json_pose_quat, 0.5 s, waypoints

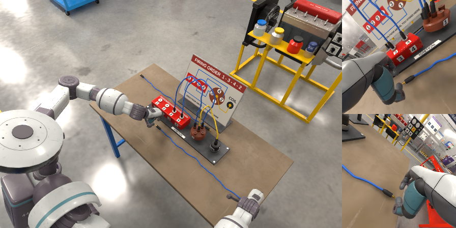R 773 -607 40, 4 -9 -99, 100 5 4, 15, tips 25 33 133, 26 83 135, 9 54 93. L 735 156 38, 3 9 -100, -100 -4 -3, 15, tips 24 -33 133, 26 -83 135, 9 -54 93. Base. Camera 173 -640 1369, 41 46 -79, 75 -66 0
{"right": {"position": [0.773, -0.607, 0.040], "rotation": [0.047, 0.688, 0.724, -0.020], "gripper": 0.015, "thumb": [0.025, 0.033, 0.133], "index": [0.026, 0.083, 0.135], "middle": [0.009, 0.054, 0.093]}, "left": {"position": [0.735, 0.156, 0.038], "rotation": [0.042, -0.722, 0.690, 0.021], "gripper": 0.015, "thumb": [0.024, -0.033, 0.133], "index": [0.026, -0.083, 0.135], "middle": [0.009, -0.054, 0.093]}, "base": [0.000, 0.000, 0.000]}

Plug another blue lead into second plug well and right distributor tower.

{"right": {"position": [0.772, -0.581, 0.005], "rotation": [0.045, 0.693, 0.719, -0.018], "thumb": [0.024, 0.032, 0.133], "index": [0.026, 0.083, 0.136]}, "left": {"position": [0.736, 0.132, 0.006], "rotation": [0.042, -0.729, 0.682, 0.020], "gripper": 0.016, "index": [0.025, -0.084, 0.135]}}
